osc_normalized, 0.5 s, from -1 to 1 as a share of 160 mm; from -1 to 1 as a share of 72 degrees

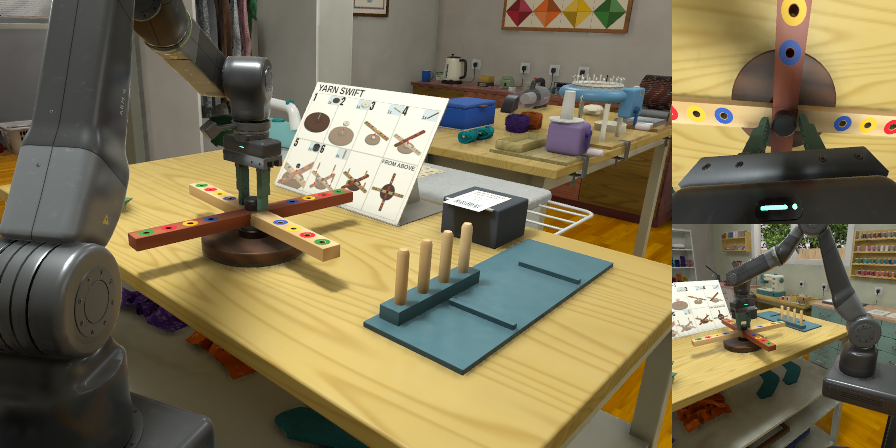R 576 65 1077, 0 0 -100, 30 96 0, 42. Base. Camera -309 -486 1399, 87 37 -33, 40 -92 2

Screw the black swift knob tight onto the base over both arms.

[0.002, -0.002, -0.006, 0.000, 0.001, 0.249, 0.46, 0.000, 0.000, 0.000]
